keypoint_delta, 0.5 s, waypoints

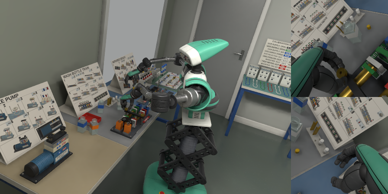R 4 745 1806, 1 100 1, -99 1 -13, 29, tips 15 25 124, 24 68 126, 6 69 125, -10 41 66, -21 39 60. L 1 788 1471, 0 100 -1, 78 -1 -63, 17, tips 17 -32 124, 24 -65 125, 6 -63 125, -10 -41 59, -21 -40 53. Base. Camera 882, 7 42 91, 99 -17 0

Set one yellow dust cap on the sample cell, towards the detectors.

R500500500496501499505501500t500500500i500500500m500500500r500500500l500499500 L499499499473501503525501501t499480493i498511497m499510496r500499498l500499498 B500500500
